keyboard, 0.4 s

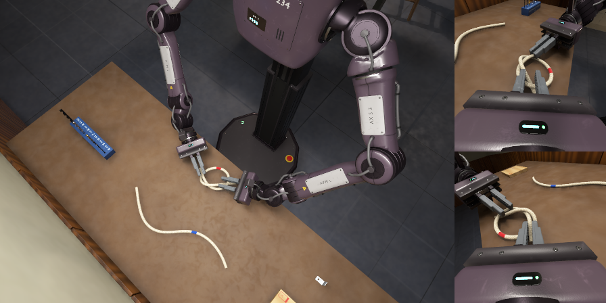R -92 1069 346, 35 33 -87, -93 13 -33, 8. L -8 1057 300, -85 42 32, 35 0 94, 19. Base. Camera 1943, 1 93 37, 100 -1 0

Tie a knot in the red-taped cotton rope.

R> x8 L> d20 r27 s8 k3 e1 l6
